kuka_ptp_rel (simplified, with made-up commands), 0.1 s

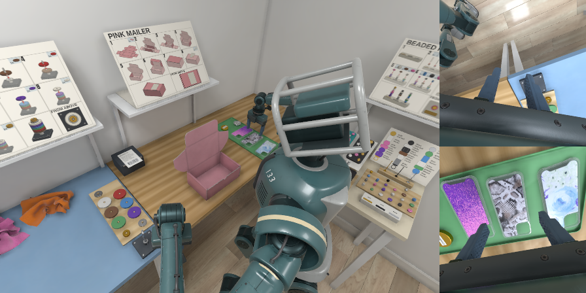R joints 77 109 -91 104 91 -76 -71, 257 -576 884, 1 0 -100, -91 42 0, 85. L joints 84 69 -82 131 86 -91 1, 358 255 943, 9 -1 -100, 87 49 7, 40. Torso joints 368. Base. Camera 144 528 1663, 22 -73 -65, -94 -33 5

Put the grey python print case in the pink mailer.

R: PTP_REL {A1 -0.42, A2 -0.46, A3 -1.00, A4 -0.22, A5 -0.25, A6 1.38, A7 0.22}
